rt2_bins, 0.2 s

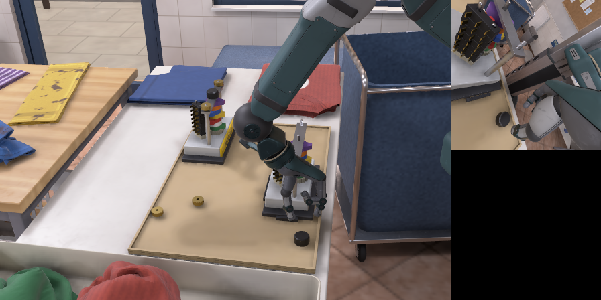R 377 -210 86, 14 20 -97, -96 25 -8, 26, tips 15 19 125, 15 75 125, 6 44 74. Base. Camera 932 547 805, -38 -77 -52, -88 48 -5

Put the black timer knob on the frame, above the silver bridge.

0 129 129 114 119 142 109 187 128 128 128 128 128 128 128 128 128 128 128 128
